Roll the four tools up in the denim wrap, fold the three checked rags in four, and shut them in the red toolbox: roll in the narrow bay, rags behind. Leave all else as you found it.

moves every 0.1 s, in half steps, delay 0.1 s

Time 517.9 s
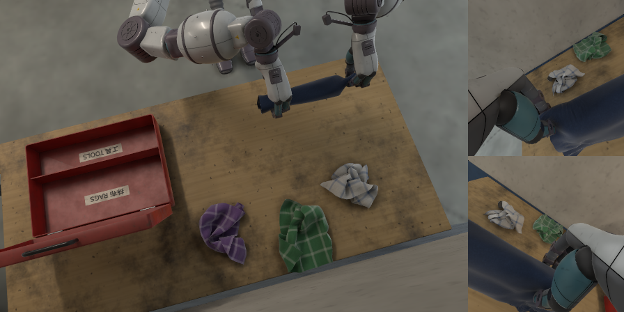C573 R529752375500600500525500403037t520523653i530581655m506581655e419742428 L588749391500600499466501594000t523455654i531435655m508437655e635756496

B500489500
B500489500
B500490500
B500490500
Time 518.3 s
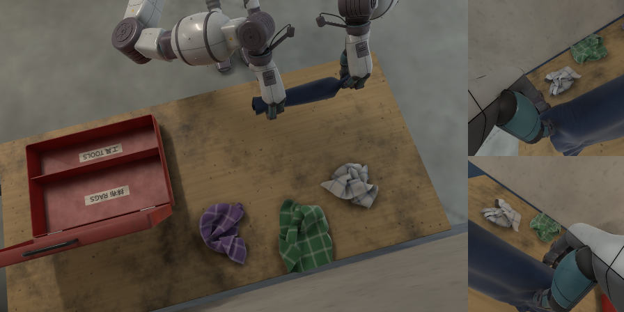C573 R525752374500600500525500403037t520523653i530581655m506581655e414742427 L584749390500600499466501594000t523455654i531435655m508437655e630756495

B500491500
B500491500
B500491500
B500492500
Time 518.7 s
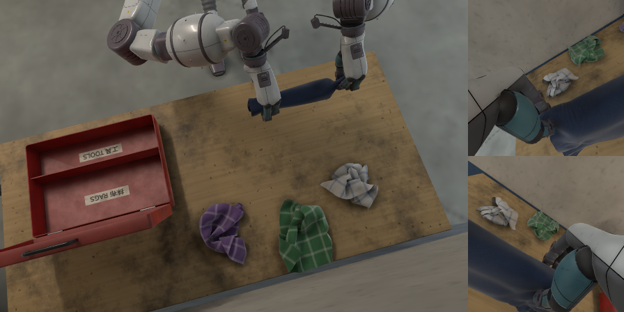C573 R521752373500600500525500403037t520523653i530581655m506581655e411742425 L580749389500600499466501594000t523455654i531435655m508437655e627756494

B500492500
B500493500
B500493500
B500494500
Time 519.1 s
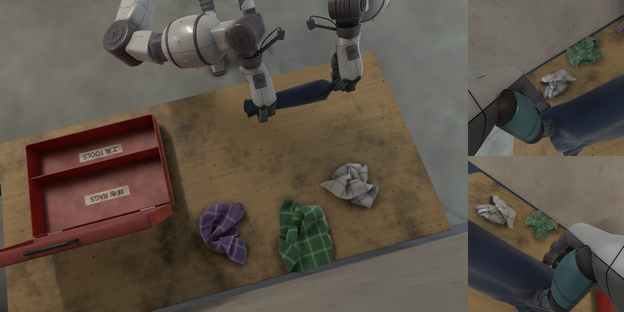C573 R518752372500600500525500403037t520523653i530581655m506581655e407742425 L577749388500600499466501594000t523455654i531435655m508437655e623756493

B500495500
B500496500
B500496500
B500496500
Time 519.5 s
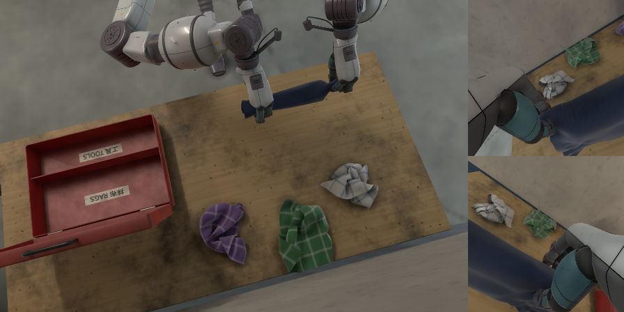C573 R516752371500600500525500403037t520523653i530581655m506581655e405742424 L575749387500600499466501594000t523455654i531435655m508437655e621756492

B500497500
B500498500
hold
B500499500
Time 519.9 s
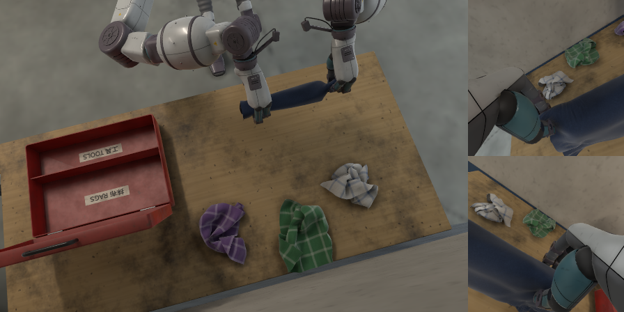C573 R515752371500600500525500403037t520523653i530581655m506581655e404742424 L574749387500600499466501594000t523455654i531435655m508437655e620756492

B500498500
B500495500
B500494500
hold
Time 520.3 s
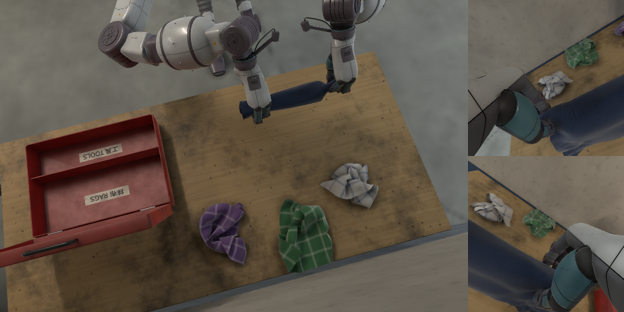C573 R514752370500600500525500403037t520523653i530581655m506581655e403742423 L573749386500600499466501594000t523455654i531435655m508437655e619756492

B500498500
hold
B500499501
B500498500
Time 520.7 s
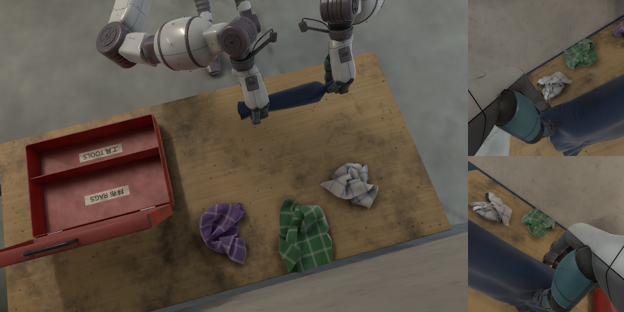C573 R513752370500600500525500403037t520523653i530581655m506581655e402742423 L572749386500600499466501594000t523455654i531435655m508437655e618756491

B500497500
B500496500
B500496500
B500495500
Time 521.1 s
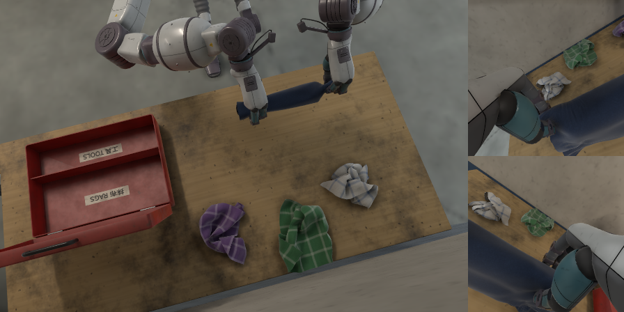C573 R512752370500600500525500403037t520523653i530581655m506581655e401742422 L571749386500600499466501594000t523455654i531435655m508437655e617756491

B500495500
B500494500
B500493500
B500492500
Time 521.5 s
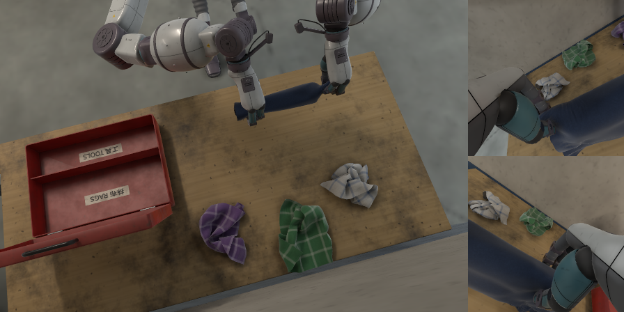C573 R510752369500600500525500403037t520523653i530581655m506581655e399742422 L569749385500600499466501594000t523455654i531435655m508437655e615756490

B500492500
B500492500
B500492500
B500491500
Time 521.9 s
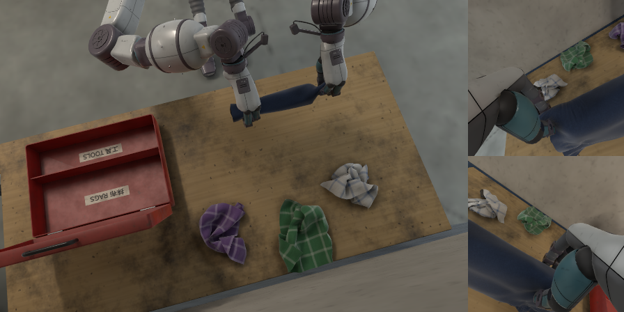C573 R507752368500600500525500403037t520523653i530581655m506581655e396742421 L566749384500600499466501594000t523455654i531435655m508437655e612756489

B500490500
B500490500
B500490500
B500490500
